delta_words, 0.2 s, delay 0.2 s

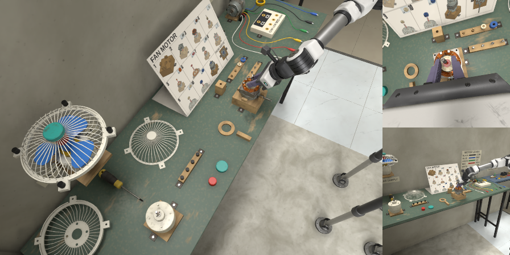R 192 789 654, -51 79 33, 54 0 84, 25. Base. Camera 913, -5 87 50, 100 6 0

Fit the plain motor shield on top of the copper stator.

R right 12 up 43 near 7 open 40 B500500500
